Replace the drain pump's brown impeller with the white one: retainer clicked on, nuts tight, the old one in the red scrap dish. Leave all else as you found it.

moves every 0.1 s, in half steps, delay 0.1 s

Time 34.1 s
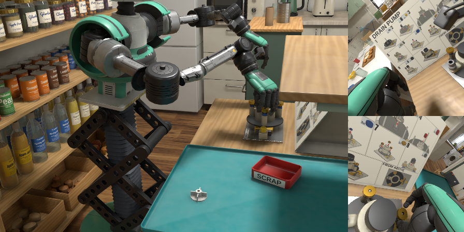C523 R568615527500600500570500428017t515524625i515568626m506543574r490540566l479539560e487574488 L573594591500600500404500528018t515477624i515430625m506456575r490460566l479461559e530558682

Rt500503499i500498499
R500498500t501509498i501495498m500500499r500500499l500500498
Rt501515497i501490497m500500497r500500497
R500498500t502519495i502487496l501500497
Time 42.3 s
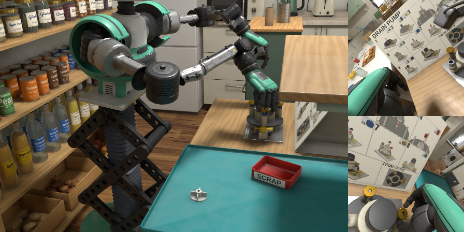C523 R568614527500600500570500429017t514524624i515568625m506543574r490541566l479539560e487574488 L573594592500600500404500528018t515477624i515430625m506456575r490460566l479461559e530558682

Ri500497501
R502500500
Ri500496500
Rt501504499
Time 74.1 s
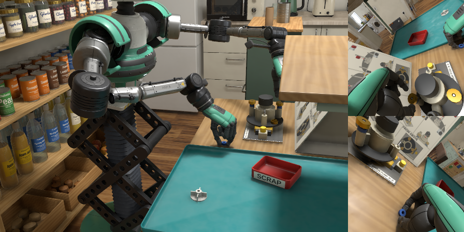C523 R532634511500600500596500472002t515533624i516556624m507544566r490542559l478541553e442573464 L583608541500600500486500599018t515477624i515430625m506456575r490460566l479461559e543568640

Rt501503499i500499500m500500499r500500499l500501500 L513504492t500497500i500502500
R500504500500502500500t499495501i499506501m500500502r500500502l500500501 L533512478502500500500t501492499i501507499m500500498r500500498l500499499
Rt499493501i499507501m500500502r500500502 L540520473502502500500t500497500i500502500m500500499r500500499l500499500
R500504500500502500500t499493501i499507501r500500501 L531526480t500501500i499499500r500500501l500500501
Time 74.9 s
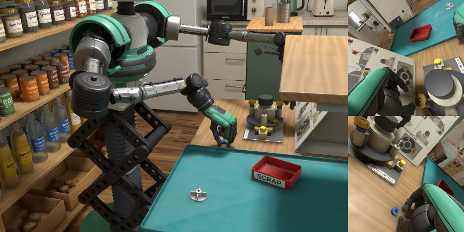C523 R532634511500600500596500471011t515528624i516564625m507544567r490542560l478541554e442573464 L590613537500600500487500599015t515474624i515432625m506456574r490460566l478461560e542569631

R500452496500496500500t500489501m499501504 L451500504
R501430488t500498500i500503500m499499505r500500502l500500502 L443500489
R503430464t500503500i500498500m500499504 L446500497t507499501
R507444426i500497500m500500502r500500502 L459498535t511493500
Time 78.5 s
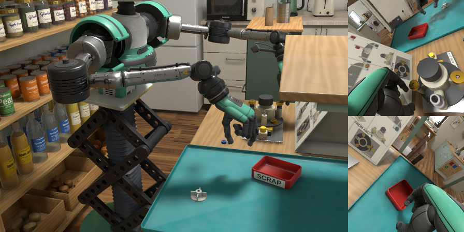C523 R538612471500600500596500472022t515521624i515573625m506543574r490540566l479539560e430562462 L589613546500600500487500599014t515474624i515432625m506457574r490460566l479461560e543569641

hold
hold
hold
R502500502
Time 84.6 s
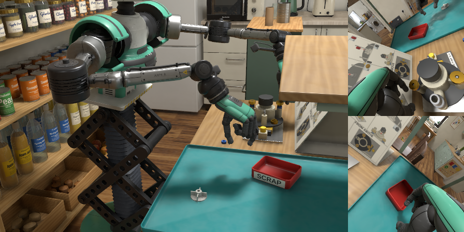C523 R538612471500600500596500472022t515521624i515573625m506543574r490540566l479539560e431562462 L589612546500600500487500599015t515475624i515432625m506457574r490460566l479461560e543569640

L504498436e498488433
L482496451
L459496487
L448498497
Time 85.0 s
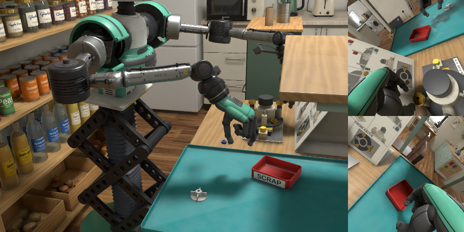C523 R538613470500600500596500472022t515521624i515573625m506543574r490540566l479539560e431562462 L588612537500600501487499599015t513475624i515432625m506457574r490460566l479461560e543567634

L445500491t505500501
L454498514t510495501
L474498547t509490500
L513500542t503496499
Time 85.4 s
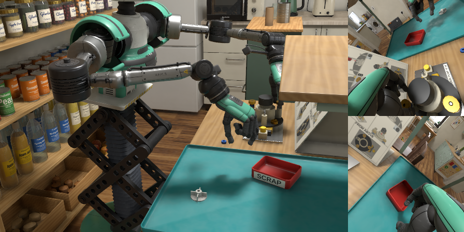C523 R538612471500600500596500472022t515521624i515573625m506543574r490540566l479539560e431562462 L579612540500600500487500599017t515476625i515432625m506457574r490460566l479461560e543568643

L540502515t499499499
L553500509t498501500
L557500515i499502500e500492486
L540500485i500505500
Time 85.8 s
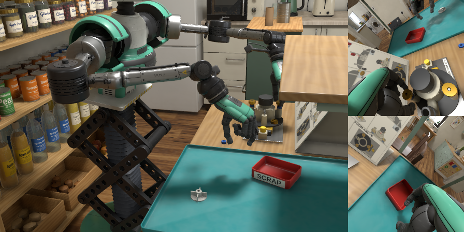C523 R538612470500600500596500472022t515521624i515573625m506543574r490540566l479539560e431562462 L586612544500600500487500599017t516474624i515428626m506456574r490460566l479461560e543568640

L517498448
L484498454i500501500
L460498483
L448500494
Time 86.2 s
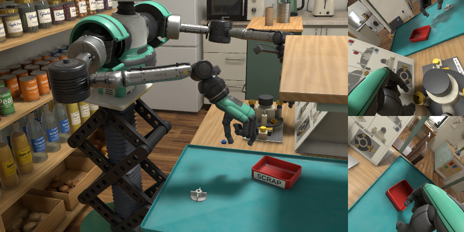C523 R538613470500600500596500472022t515521624i515573625m506543574r490540566l479539560e431562462 L588612538500600501487499599015t513475624i515432626m506457574r490460566l479461560e543567634

L443498489
L454498516t510495500
L474498547t510490499e500496563
L513500542t503495500
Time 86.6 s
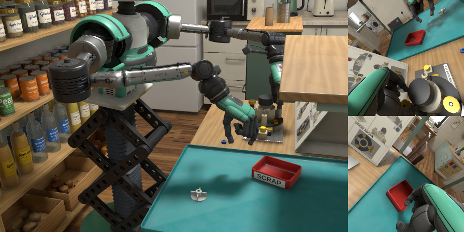C523 R538612471500600500596500472022t515521624i515573625m506543574r490540566l479539560e431562462 L579612540500600500487500599017t515476625i515432626m506457574r490460566l479461560e543567643

L540500515t499499500
L553500509t498501500
L557500515
L540500485
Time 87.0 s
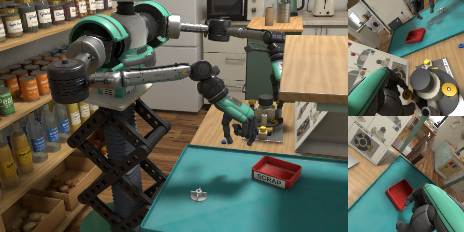C523 R538612470500600500596500472022t515521624i515573625m506543574r490540566l479539560e431562462 L586612544500600500487500599017t516474624i515428626m506456574r490460566l479461560e543567641

L517498446
L484498452
L458498483
L446500495
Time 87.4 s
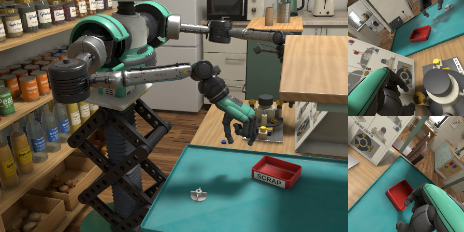C523 R538612470500600500596500472022t515521624i515573625m506543574r490540566l479539560e431562462 L588612537500600501487499599015t513475624i515432626m506457574r490460566l479461560e543567634

L445498491
L454498516t510495501e501496540
L474498547t510490500e500496563
L513500542t503495500e499498536
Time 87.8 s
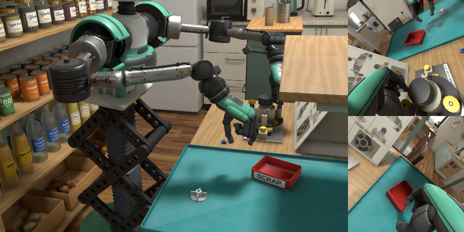C523 R538612471500600500596500472022t515521624i515573625m506543574r490540566l479539560e431562462 L579612540500600501487500599017t515476625i515432626m506457574r490460566l479461560e543567643

L541500513t499499500
L556500507t498501500
L557500515
L540502485
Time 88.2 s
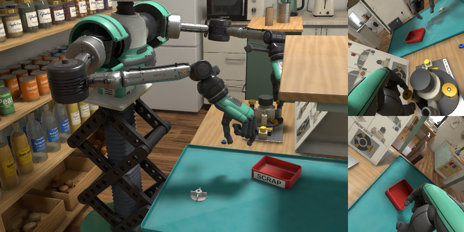C523 R538612470500600500596500472022t515521624i515573625m506543574r490540566l479539560e431562462 L586612544500600500487500599016t516474625i515429626m506456574r490460566l479461560e543567640

L517498446
L482496451
L458498483
L448500495
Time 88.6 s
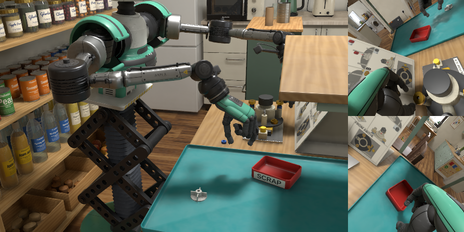C523 R538613470500600500596500472022t515521624i515573625m506543574r490540566l479539560e431562462 L588612537500600501487499599015t513475625i515432626m506457574r490460566l479461560e543567634

L445500491e501494520
L454498516t510495500
L474496547t510491499
L511500542t502496499
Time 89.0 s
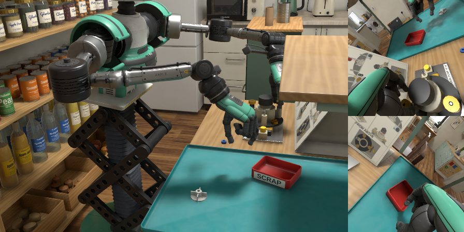C523 R538612471500600500596500472022t515521624i515573625m506543574r490540566l479539560e431562462 L579612540500600500487500599016t516476625i515432626m506457574r490460566l479461560e543567643

L540502515t499500500
L554502507t498501500
L555502515
L536500482i500505499
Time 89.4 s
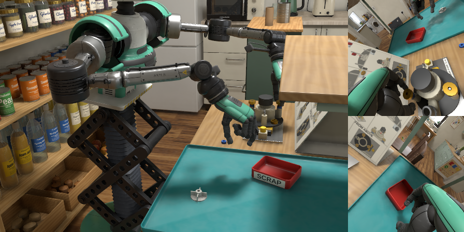C523 R538612470500600500596500472022t515521624i515573625m506543574r490540566l479539560e431562462 L586612544500600500487500599016t516474624i515430626m506456574r490460566l479461560e543567641

L517496446t499500500i500501499
L484496454
L460500485i500499500e502494516
L448500495
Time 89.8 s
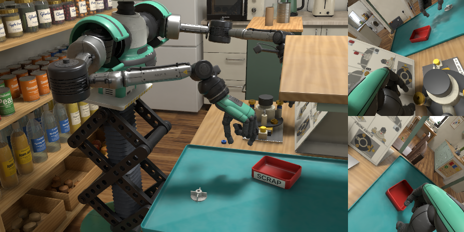C523 R538613470500600500596500472022t515521624i515573625m506543574r490540566l479539560e431562462 L587612538500600501487499599016t513475624i515432625m506456574r490460566l479461560e543567635

L445500485t504498500
L460500497t507494500
L486502518500502500500t505490499
L515502526500516500500t502497499
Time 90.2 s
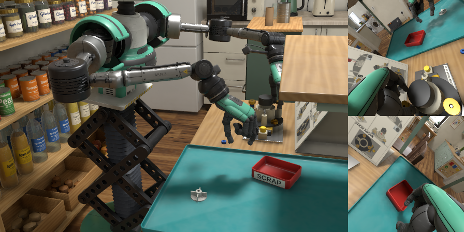C523 R538612471500600500596500472022t515521624i515573625m506543574r490540566l479539560e431562462 L579612538500600501487500599016t515476625i515431625m506456574r490460566l479461560e543567639

L532502516500532502500t499500500
L527500507500544502500
L510500501500552500500
L500500498500554500500
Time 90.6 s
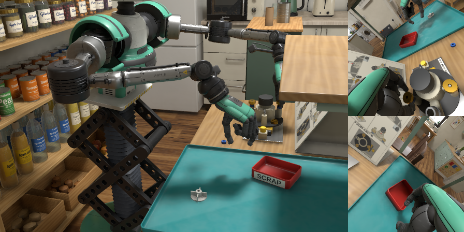C523 R538612471500600500596500472022t515521624i515573625m506543574r490540566l479539560e431562462 L584612541500600500511500599015t515475624i515431625m506456574r490460566l479461560e543568632

L498500498502552500500
L498498500500534500500
hold
hold
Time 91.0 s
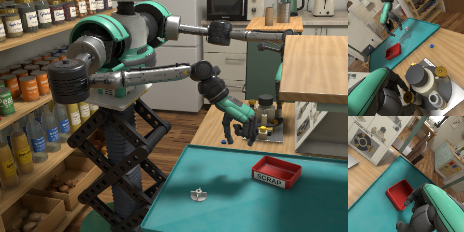C523 R538612470500600500596500472022t515521624i515573625m506543574r490540566l479539560e431562462 L584612540500600500540500592016t515475624i515431625m506456574r490460566l479461560e542568624

hold
Lt500497500i500502500
Lt500495500i500504500
Lt500495500
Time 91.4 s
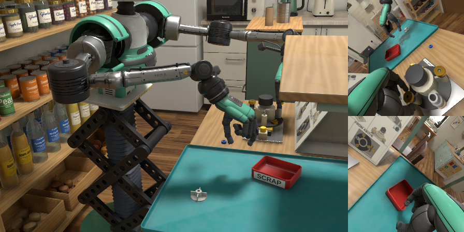C523 R538612471500600500596500472022t515521624i515573625m506543574r490540566l479539560e431562462 L584612541500600500540500592013t515473624i515432625m506456574r490460566l479461560e542568624

Lt500500499i500504500
Lt500498499i500501500
Lt501491498i501507498m500500498r500500498l500500498
Lt501484496i502513496m500500497r500500497l501500497
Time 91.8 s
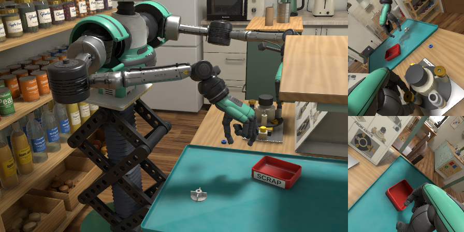C523 R538612471500600500596500472022t515521624i515573625m506543574r490540566l479539560e431562462 L584612541500600500540500592011t515472624i515435625m506456574r490460566l478461560e542568624

Lt501483495i502514495m500500497r500500497
Lt501483495i502515495m500500497r500500497l501499497
Lm500500497r500500497
Lm500500497r500500497l500500498
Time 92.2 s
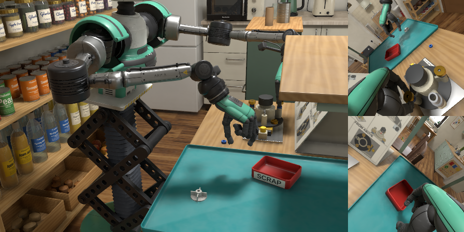C523 R538612471500600500596500472022t515521624i515573625m506543574r490540566l479539560e431562462 L584612541500600500540500592008t515470624i515437625m506456570r490460562l479460556e542568624

Lt502483495m500500497r500500497l500500498
L500498500500498500500
L500496500500484500500m500500497r500499497l500499498
L500494500500466498500e509498543
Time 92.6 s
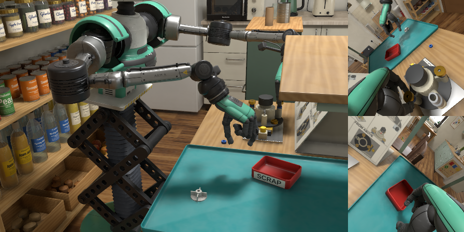C523 R538612471500600500596500472022t515521624i515573625m506543574r490540566l479539560e431562462 L584612541500600500538500592008t515470624i515437625m507456567r490460559l479460554e542568625

L500494500500438498500m500500497l500499498
L500494500500414500500m500499498r499499499
L498496500498404502500
L498496498498404500500
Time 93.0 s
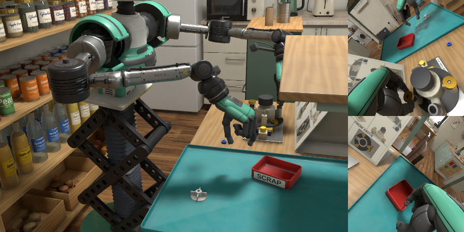C523 R538612471500600500596500472022t515521624i515573625m506543574r490540566l479539560e431562462 L584611541500600501491499600009t516470624i515437625m507456563r490459557l478459551e543566639

L498498498498404500500t501483495r500498499l500499499
L498498498498402500500e502490496
L498498498498420500500
L500498496500458500500
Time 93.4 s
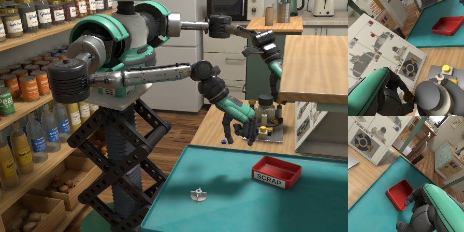C523 R538612471500600500596500472022t515521624i515573625m506543574r490540566l479539560e431562462 L583611541500600500430500572009t515470624i515437625m507455563r490457556l478458551e544564641

hold
L500498498500498500500
hold
hold
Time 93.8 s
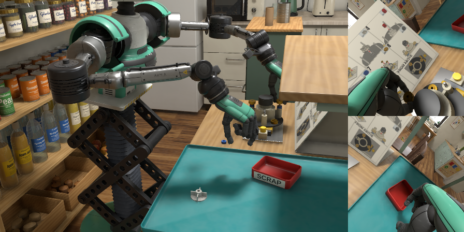C523 R538612471500600500596500472022t515521624i515573625m506543574r490540566l479539560e431562462 L583611541500600500423500564009t514470624i515437625m507455563r490457556l478458551e544564640

hold
L500480498
L501464504502502502500
L507460527502508502500
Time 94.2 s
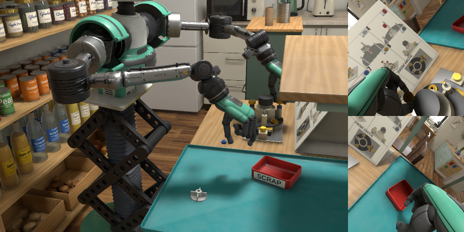C523 R538612471500600500596500472022t515521624i515573625m506543574r490540566l479539560e431562462 L583609541500600499423501564009t514470624i515437625m507455563r490457556l478458551e544562640

L515474558502514500500
L520490583500516500500
L521510593500518500500e488502583
L516544581500518500500
